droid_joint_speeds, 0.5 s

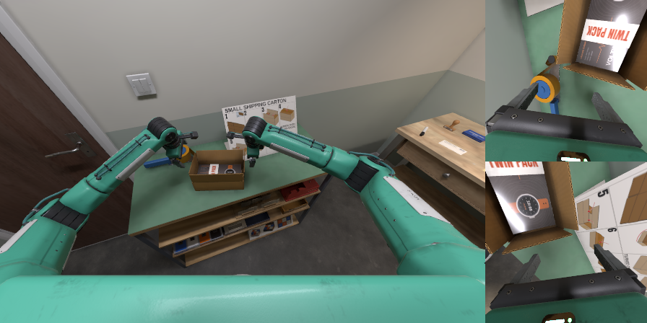R joints 65 20 -73 92 47 -89 -25, 666 -40 153, 37 0 -93, 93 1 37, 110. L joints 46 41 -45 101 45 -90 -48, 661 276 153, 37 0 -93, -93 -3 -37, 110. Torso joints 751. Base. Head 0 48. Camera 135 1 690, 67 0 -75, 0 -100 0

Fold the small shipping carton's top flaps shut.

[-0.11, -0.05, -0.06, -0.12, -0.11, 0.16, -0.01, 0.00, -0.06, -0.06, -0.05, -0.02, -0.09, 0.06, 0.06, 0.00, 0.000, 0.000, 0.000, 0.000, 0.00, 0.00]
